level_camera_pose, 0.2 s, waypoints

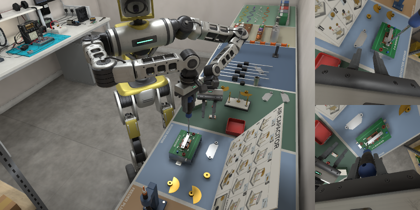R 85 558 710, 0 100 0, -75 0 -66, 33. L 179 659 767, -16 71 -69, -97 0 23, 32. Base. Camera 772, -4 60 80, 100 7 0
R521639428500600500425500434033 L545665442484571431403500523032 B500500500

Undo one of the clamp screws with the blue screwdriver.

R521639427500600500447500415023 L545665442484571431402499522032
